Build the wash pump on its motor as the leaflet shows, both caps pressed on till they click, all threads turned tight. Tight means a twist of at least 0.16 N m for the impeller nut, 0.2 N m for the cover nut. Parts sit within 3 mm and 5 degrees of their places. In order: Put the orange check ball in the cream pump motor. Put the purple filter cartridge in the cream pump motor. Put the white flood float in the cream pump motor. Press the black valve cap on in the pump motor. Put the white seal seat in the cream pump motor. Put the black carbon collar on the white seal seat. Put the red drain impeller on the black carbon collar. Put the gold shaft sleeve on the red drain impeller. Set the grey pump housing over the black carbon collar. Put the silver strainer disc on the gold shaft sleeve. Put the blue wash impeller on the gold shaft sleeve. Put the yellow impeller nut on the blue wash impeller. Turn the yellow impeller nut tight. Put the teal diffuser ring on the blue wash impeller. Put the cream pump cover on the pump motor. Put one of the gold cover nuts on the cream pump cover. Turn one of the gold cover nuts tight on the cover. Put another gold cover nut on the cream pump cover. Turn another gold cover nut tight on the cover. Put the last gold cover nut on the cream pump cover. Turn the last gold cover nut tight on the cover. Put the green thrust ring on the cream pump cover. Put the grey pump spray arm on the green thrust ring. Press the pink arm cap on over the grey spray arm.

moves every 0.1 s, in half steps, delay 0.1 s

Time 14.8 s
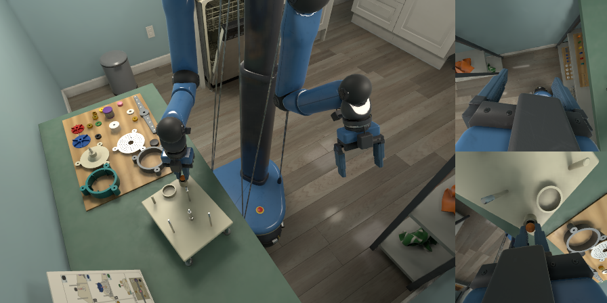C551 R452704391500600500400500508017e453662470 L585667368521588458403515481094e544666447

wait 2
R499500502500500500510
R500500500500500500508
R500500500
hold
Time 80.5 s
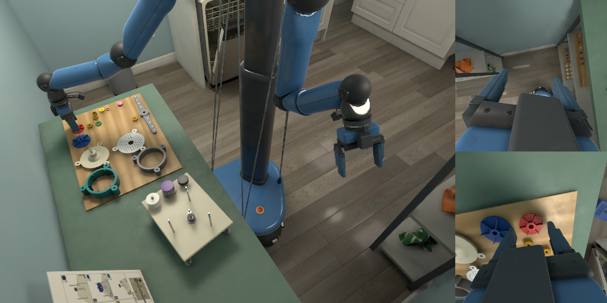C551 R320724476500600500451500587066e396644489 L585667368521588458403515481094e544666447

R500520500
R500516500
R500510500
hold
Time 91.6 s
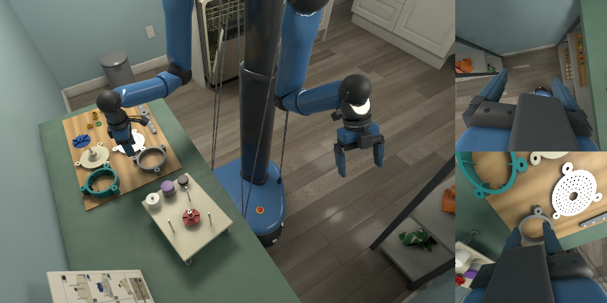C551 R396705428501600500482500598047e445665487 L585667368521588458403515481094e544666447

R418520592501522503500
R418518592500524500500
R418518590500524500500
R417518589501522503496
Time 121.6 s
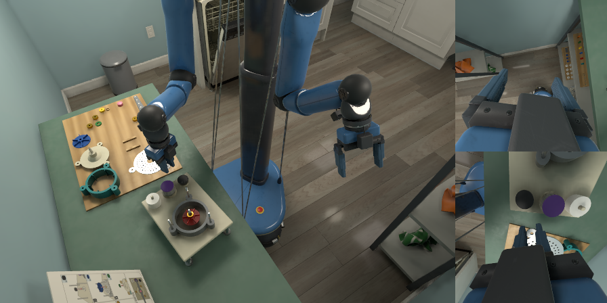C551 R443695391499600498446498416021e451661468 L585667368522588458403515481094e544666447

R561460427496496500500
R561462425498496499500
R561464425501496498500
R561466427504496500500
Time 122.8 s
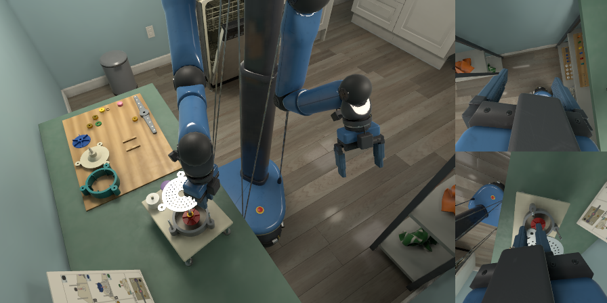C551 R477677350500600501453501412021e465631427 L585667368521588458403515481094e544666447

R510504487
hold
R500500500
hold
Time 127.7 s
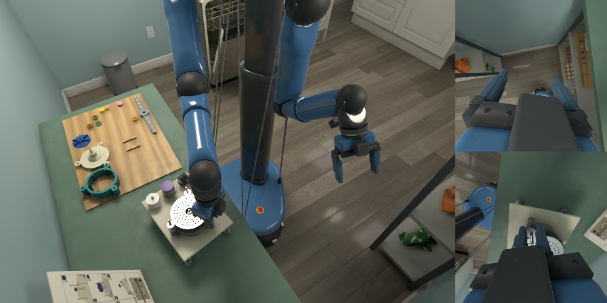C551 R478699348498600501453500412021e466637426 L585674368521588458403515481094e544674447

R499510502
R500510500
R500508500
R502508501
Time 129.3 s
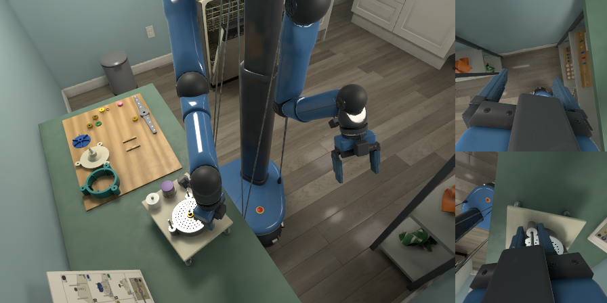C551 R478704348498600501453500412029e466636426 L585674368521588458403515481094e544674447

hold
hold
R500482500
R500466500
R500456500
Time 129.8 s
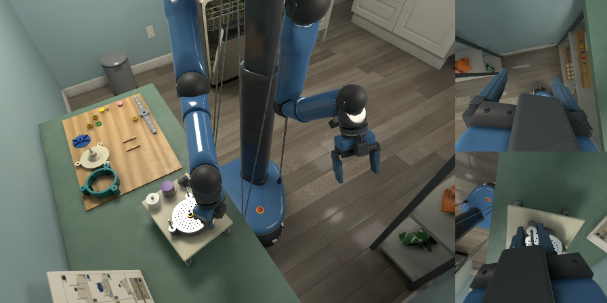C551 R478699348498600501453500412029e466637426 L585674368521588458403515481094e544674447

R499450502
R499448502
R494452504502500501503
R477460516502502501500
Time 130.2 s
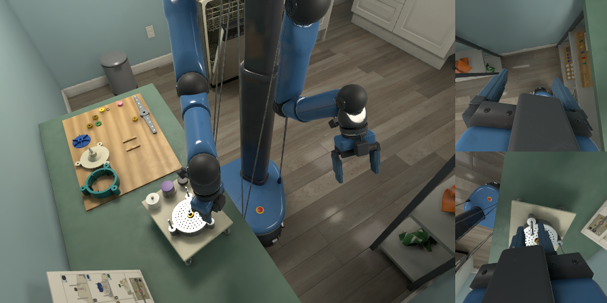C551 R478690349498600501453500412029e466637426 L585674368521588458403515481094e544674447

R459472532500508500506
R435488549498514499500
R416496562498520499504
R404500568489522499500
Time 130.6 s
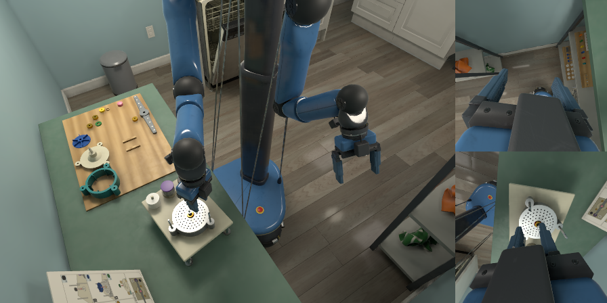C551 R464686358498600500444499417039e459648435 L585674368521588458403515481094e544674447

R401504566482520500503
R402508569484518501500
R404512570488516501505
R404518570493516501500
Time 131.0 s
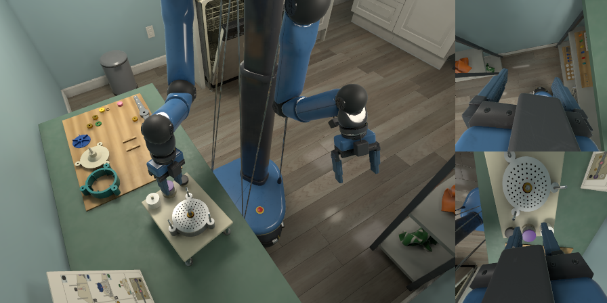C551 R443687373498599488433489426047e450661453 L585674368521588458403515481094e544674447

R402522569496520503504
R401524571499522502500 L500500500
R403526572502522501504
R403526572504522500500
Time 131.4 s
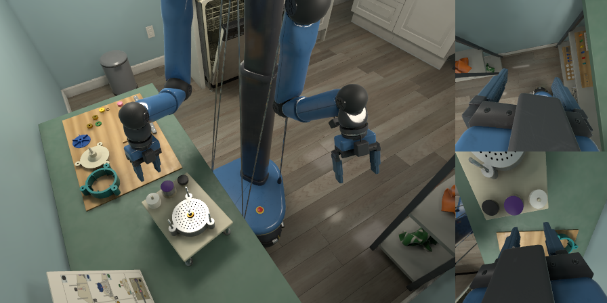C551 R422692389495599487423488438055e445667466 L585674368521588458403515481094e544674447

R403526572504522500504
R404524572507524499500
R406524573508524497505
R404524572508524497500
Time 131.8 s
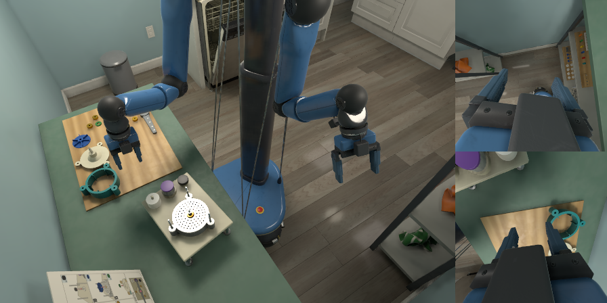C551 R400697405495600492413492452064e440669474 L585674368521588458403515481094e544674447

R405526571508524497504
R405526571509524495500
R406524573509522495505
R404524572506522496500
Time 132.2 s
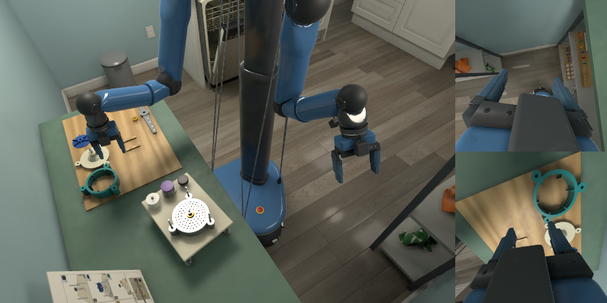C551 R380703421498600499405498468073e433669477 L585674368521588458403515481094e544674447

R404524570504520497503
R406526569503518499500
R406528569499516502504
R406530569499516502500
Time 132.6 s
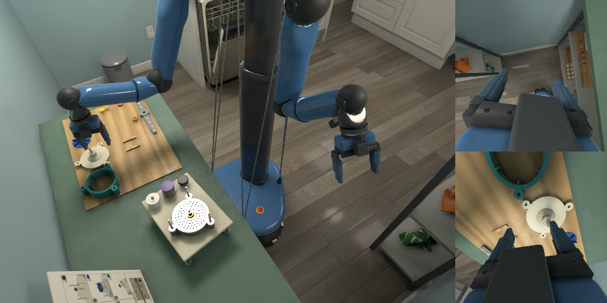C551 R359709436500600500402500481080e424667479 L585674368521588458403515481094e544674447

R406532569502518501503
R410532566502518501500
R415530560499518502500
R428526550499516502500
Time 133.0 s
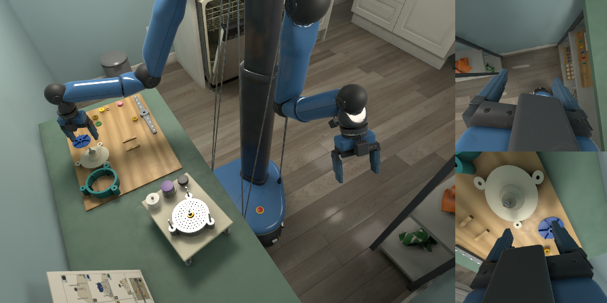C551 R339716451501600500400501495083e413662481 L585674368521588458403515481094e544674447

R444520540499512502503
R461518526
R478516514502504501500
R493510506
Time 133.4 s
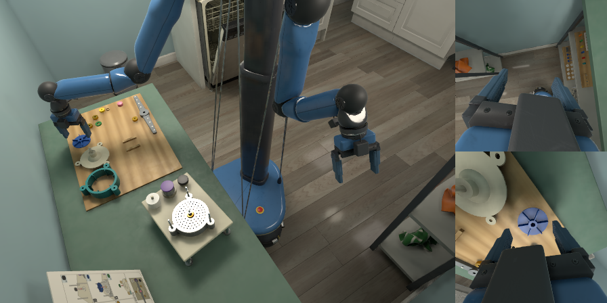C551 R330720458501600500400501501086e406658483 L585674368521588458403515481094e544674447

hold
R500500500499500502500
hold
hold
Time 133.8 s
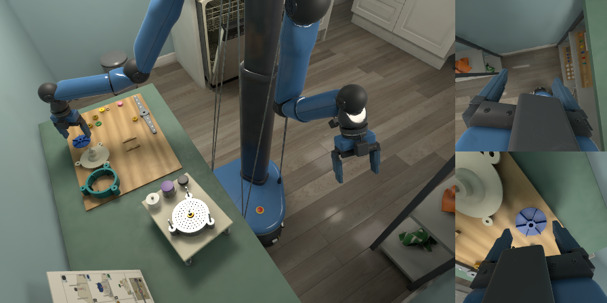C551 R330721458500600500400500502086e406659483 L585674368521588458403515481094e544674447

R500512500
R501524498
R501526498500498500500
R500524500
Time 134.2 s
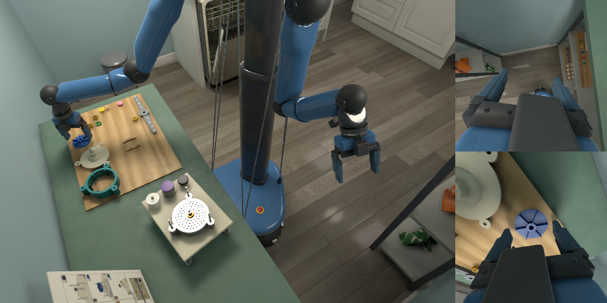C551 R330725457500600500400500501086e406658483 L585674368521588458403515481094e544674447

R500522500
R500520500
hold
hold
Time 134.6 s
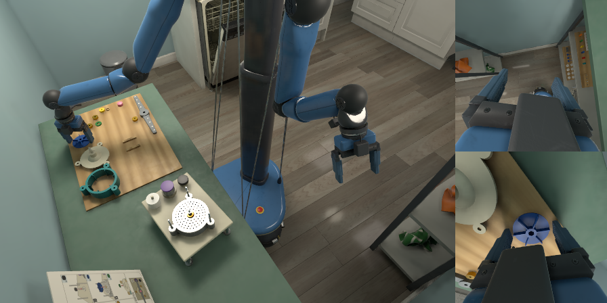C551 R330729457500600500400500501086e405658482 L585674368521588458403515481094e544674447

R500500500
hold
R500500500500500500481
hold
hold
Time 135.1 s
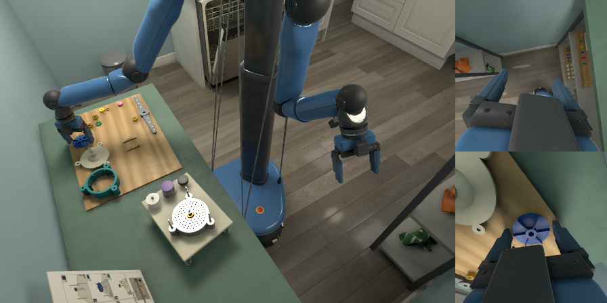C551 R330729457500600500400500501074e405658482 L585674368521588458403515481094e544674447

hold
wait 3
R502500501500500500490
hold
hold
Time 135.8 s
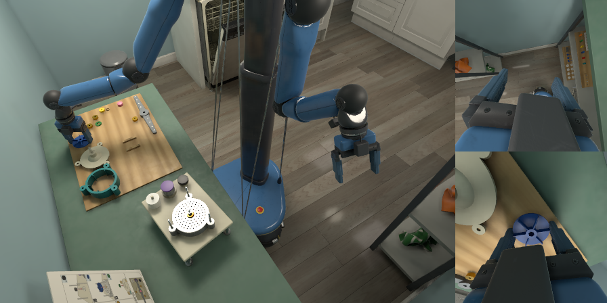C551 R330729457499600500400499501073e405658482 L585674368521588458403515481094e544674447

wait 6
R504484497
R511468492
R525456481500504500500
R541450468500510500500
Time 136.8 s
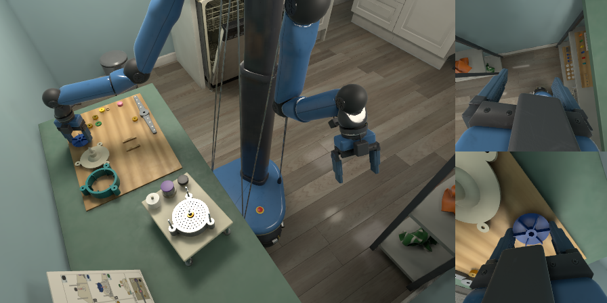C551 R332724456499600500400499501073e408660482 L584674368522588458403515481094e544674447

R559442455501512498500
R571436443501512498500
R581440436500512500500
R586450434498512499500
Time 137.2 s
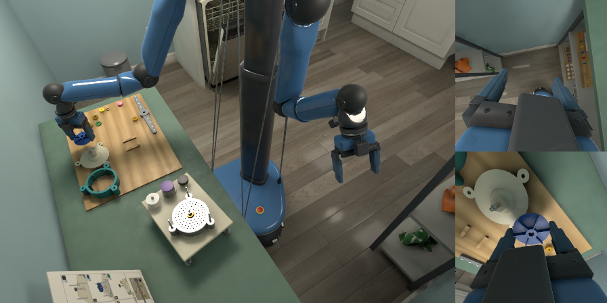C551 R345711445499600500401499510073e418664480 L585674368522588458403515481094e544674447

R589464431499514497500
R593472429499516497500
R591476428498518499500
R592480426497518501500
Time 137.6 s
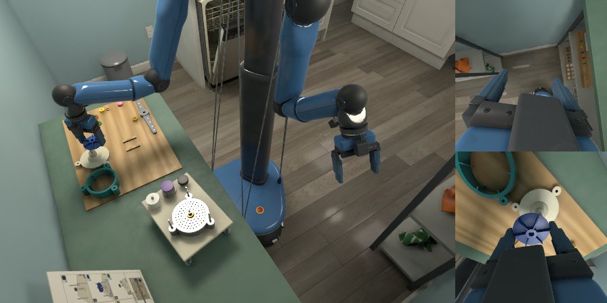C551 R365704430499600500402499521073e427667477 L585674368522588458403515481094e544674447

R593480424494518504500
R593480424491518505500
R592478426490520502500
R592478426491520500500
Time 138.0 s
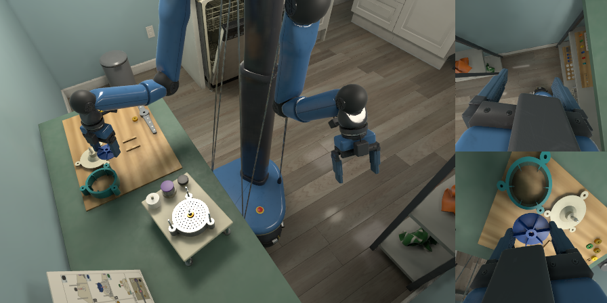C551 R385699414495600496406497535073e435669474 L585674368522588458403515481094e544674447

R593480424489520499500
R593480424490522498500
R593478424493520497500
R595478425494520495500
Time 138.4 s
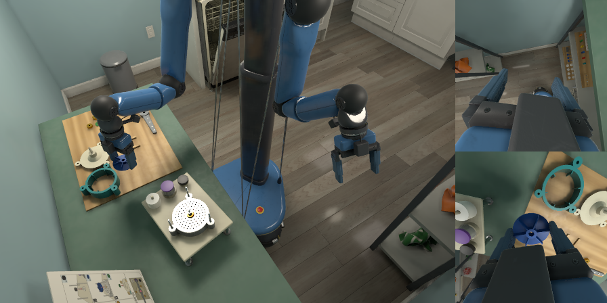C551 R405694397495599490413500550073e441668468 L585674368522588458403515481094e544674447

R595478425494520495500
R594478427496518494500
R594478427499516493500
R594478427501516494500
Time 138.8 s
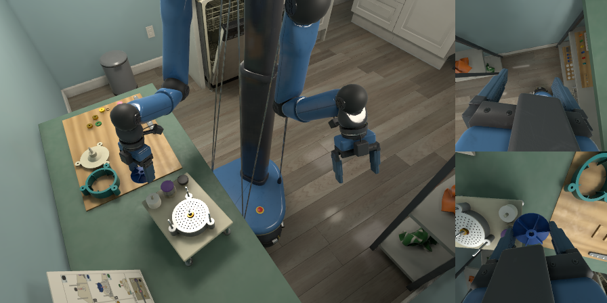C551 R426690381496599488421505562073e445664458 L585674368522588458403515481094e544674447

R594480427503514495500
R593482429507514494500
R590492434513514495500
R582502441517514497500
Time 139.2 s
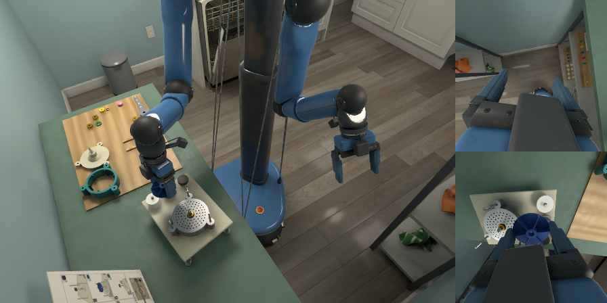C551 R449686364499600495430503572073e452654442 L585674368522588458403515481094e544674447

R567516452510512498500
R549528461503508499500
R531530477
R514522489498502499500
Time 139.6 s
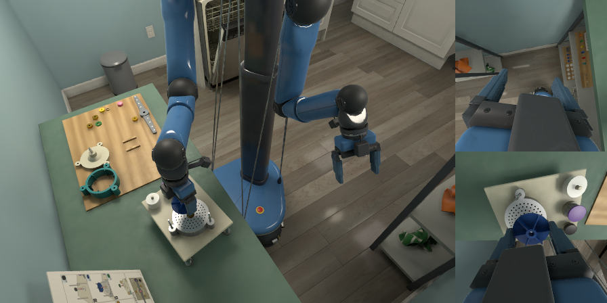C551 R460691355500600501435499576073e457647434 L585675368521588458403515481094e544674447

R504514497
R500504500
hold
hold
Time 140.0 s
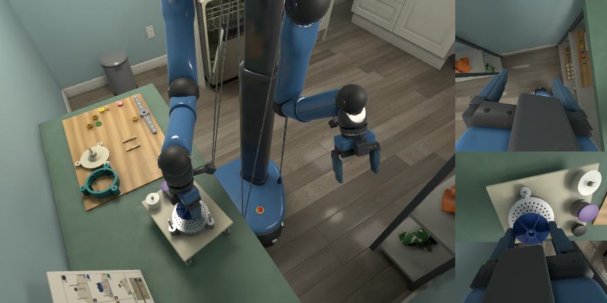C551 R461693355500600500435500576073e457647434 L585674368521588458403515481094e544674447

hold
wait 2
R500500500
R500502500
R500504500
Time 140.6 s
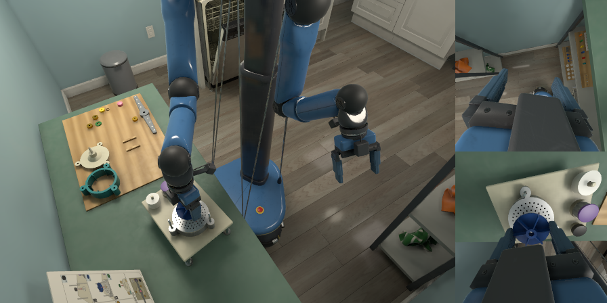C551 R461693355500600500435500576073e457647434 L585674368521588458403515481094e544674447

R500506500
R500506500
R500508500
R500510500
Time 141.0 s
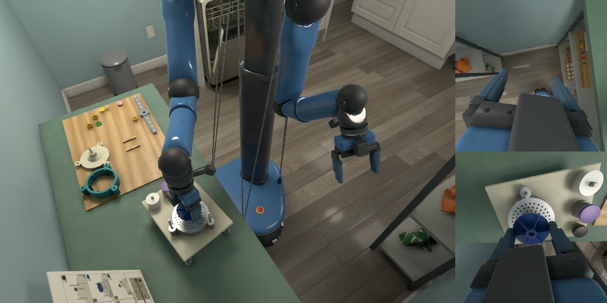C551 R461695354500600500435500576073e457647434 L585674368521588458403515481094e544674447

R500510500
R500508500
R500508500
R499508502
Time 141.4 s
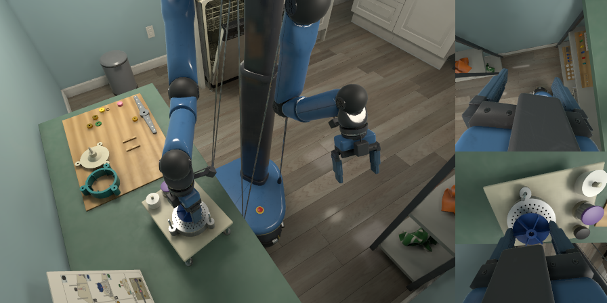C551 R461697354500600500435500576073e457647434 L585674368521588458403515481094e544674447

R499510502
R500510500
R500508500
R500508500
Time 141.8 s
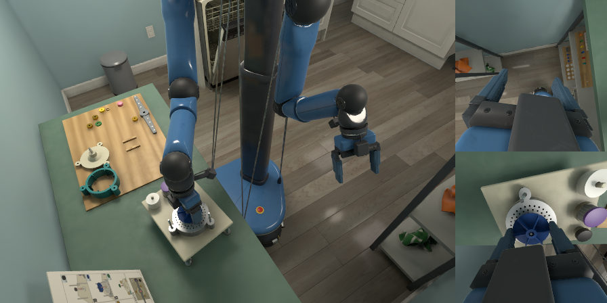C551 R461699354500600500435500576073e457647434 L585674368521588458403515481094e544674447

R502510501
R502510501
R500508500
R500506500
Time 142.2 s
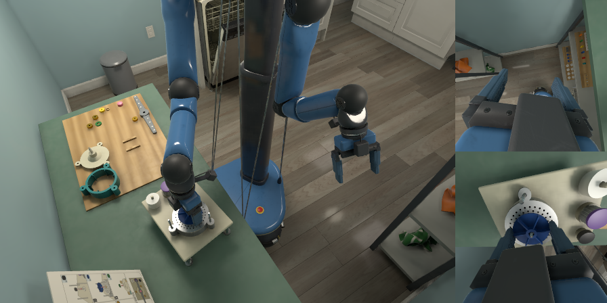C551 R461701354500600500435500576073e457647434 L585674368521588458403515481094e544674447

hold
hold
R500500500500500500510
R500500500500500500509
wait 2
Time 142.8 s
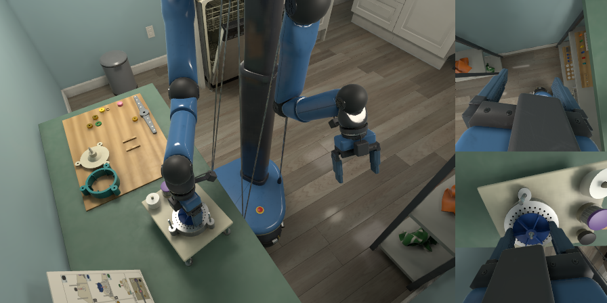C551 R461702354500600500435500576080e457647434 L585674368521588458403515481094e544674447

hold
hold
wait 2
R499484502
R497468505
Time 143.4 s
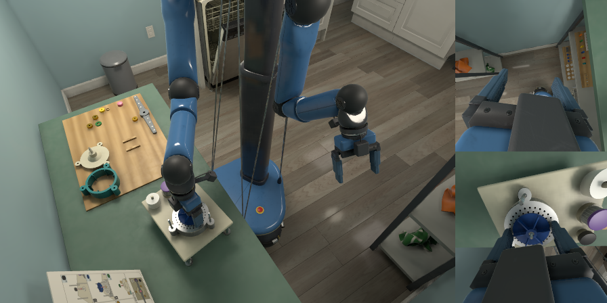C551 R461701354500600500435500576082e457647434 L585674368521588458403515481094e544674447

R488460516500498500500
R475460530500496500496
R457460550493490501500
R442462568484486501493
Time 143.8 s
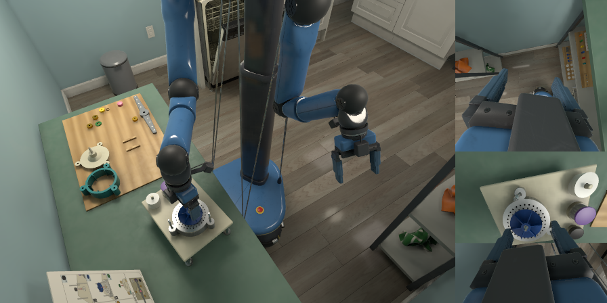C551 R457693359500600498433501575082e455653440 L585675368521588458403515481094e544674447

R432470579481486502500
R427480585482486505500
R424500588487488505497
R425518591495488506494
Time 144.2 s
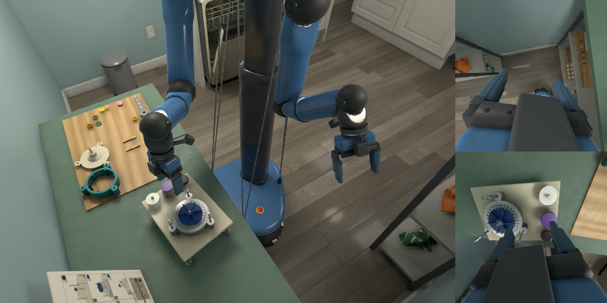C551 R442687377499599484426510566072e450665460 L585674368521588458403515481094e544674447

R425524591498488508500
R425524591501486507496
R424526592506486507500
R424526592506486507497
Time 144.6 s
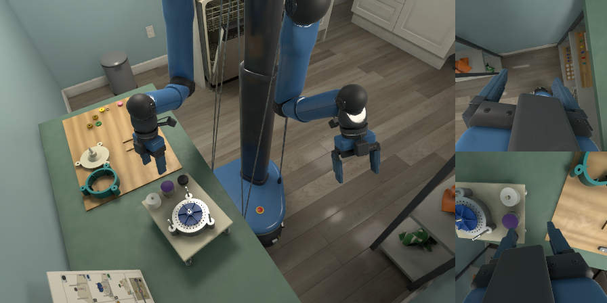C551 R426692397496598482419507558065e448671477 L585674368521588458403515481094e544674447

R424524592507484508500
R423524594508482506497
R423526594511482505500
R426526593511482505497
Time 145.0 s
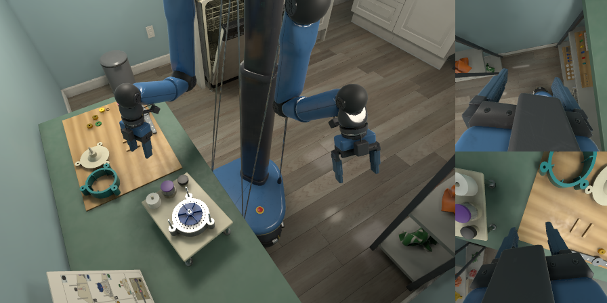C551 R407698420494599488411500546059e449673489 L585674368521588458403515481094e544674447

R426524593512482503500
R425524595511482501497
R425524595511480501500
R425526595512480499497
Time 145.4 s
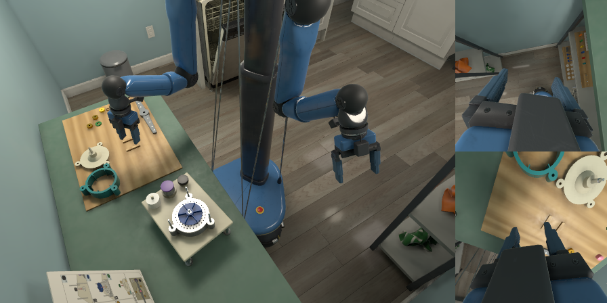C551 R393702438495600493406497534053e450674494 L585674368521588458403515481094e544674447

R426526593511482496500
R426524593509482495497
R426524593506482496500
R426524593504482495496
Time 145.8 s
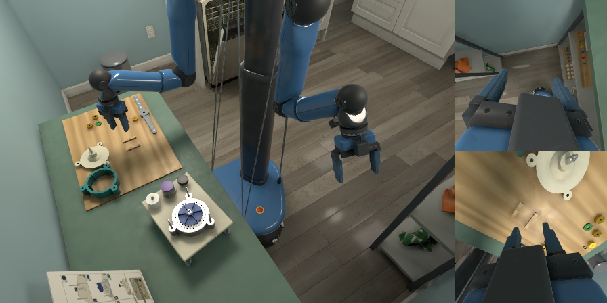C551 R377708459499600498402499520047e445673494 L585674368521588458403515481094e544674447

R425524595504482497500
R423524594502482501497
R424524592501484503500
R424524592502484501500
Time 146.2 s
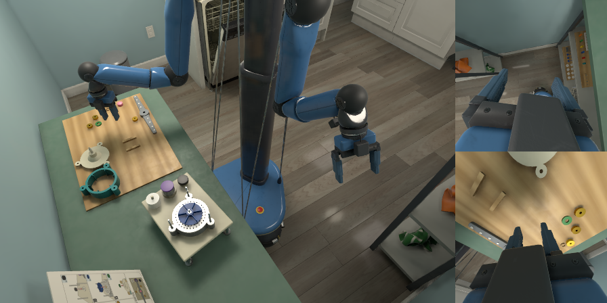C551 R359714481501600499400501505040e436672495 L585674368521588458403515481094e544674447

R427522590502486501500
R433520583501488503496
R443518570501490503500
R453516558502494501500
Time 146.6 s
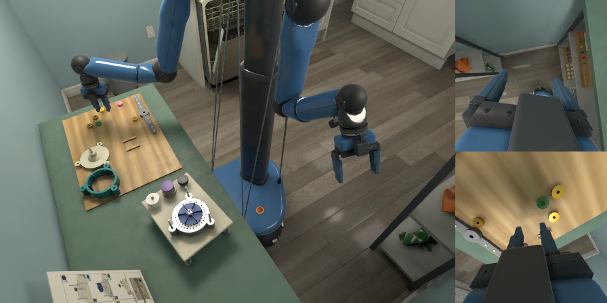C551 R345718499500600499400500496036e424669499 L585674368521588458403515481094e544674447

R469514538502496501500
R484514521
R494508508
R498502504502500501500
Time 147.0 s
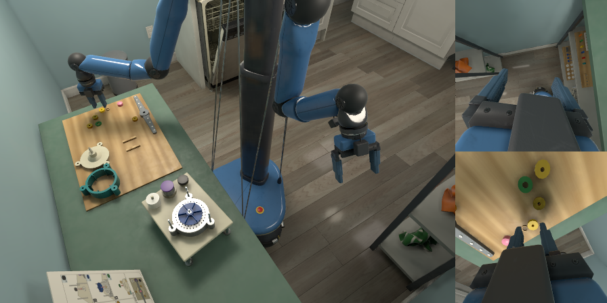C551 R341721505500600499400500494036e420667501 L585674368521588458403515481094e544674447

hold
hold
hold
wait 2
R498510499
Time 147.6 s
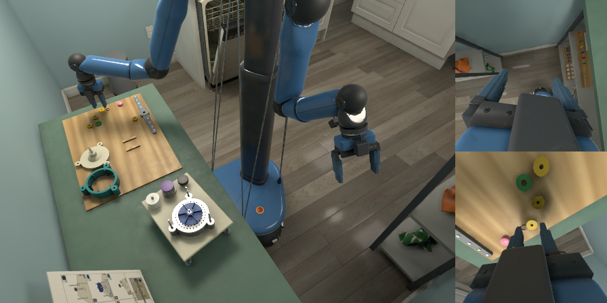C551 R341721505500600500400500494036e420667500 L585674368521588458403515481094e544674447

R498522499
R498524499
R498524499
R500520500
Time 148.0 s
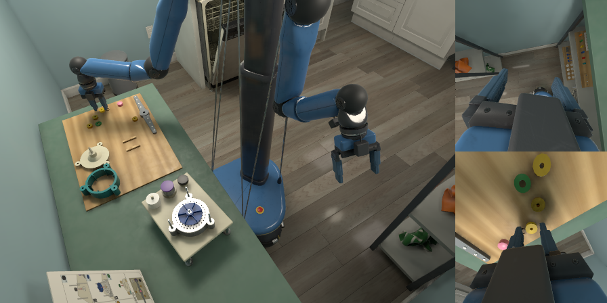C551 R340726505500600500400500494036e420667500 L585674368521588458403515481094e544674447

R500516500
R500510500
hold
R500502500500500500479
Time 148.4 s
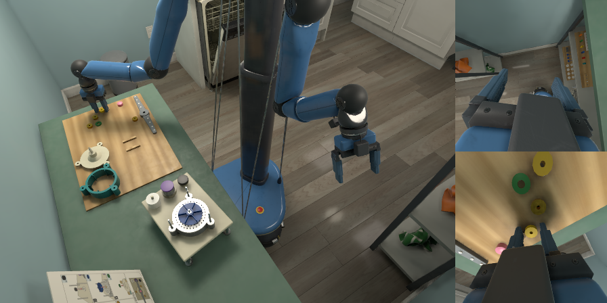C551 R340728505500600500400500494036e420667500 L585674368521588458403515481094e544674447

hold
hold
hold
hold
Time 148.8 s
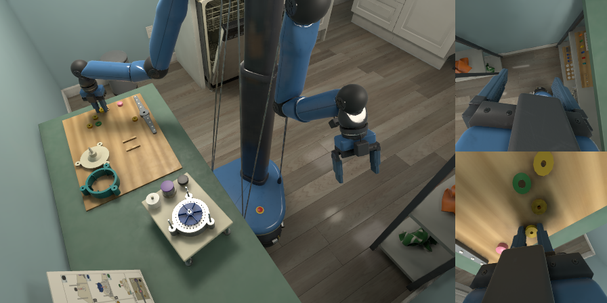C551 R340728505501600500400501494024e420667500 L585674368521588458403515481094e544674447

hold
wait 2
R504486495499498502500
R510472487499494502500
R530468463500488500500
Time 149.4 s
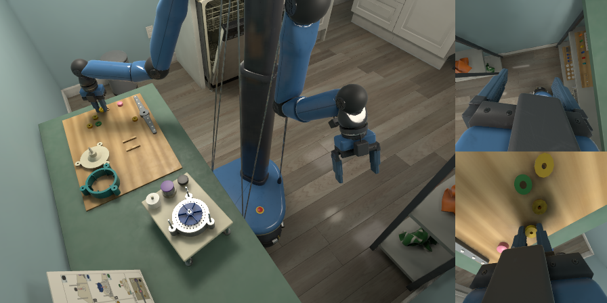C551 R341725503500600500400500492024e422668500 L584674368522588458403515481094e544674447

R548470439500484500500
R566474420500478500500
R575474409501474498500
R577474406499472497500
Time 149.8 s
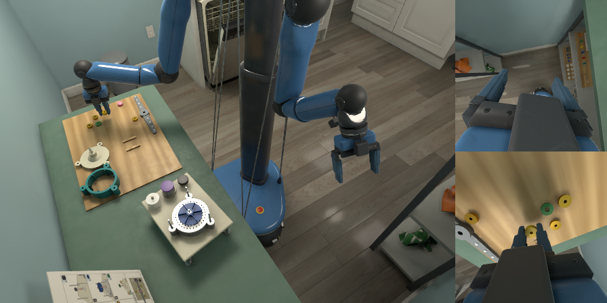C551 R355719487499600501403499476024e433672496 L585674368522588458403515481094e544674447

R576476408498468499500
R576476408498466499500
R576476408499464497500
R575474405499464497500
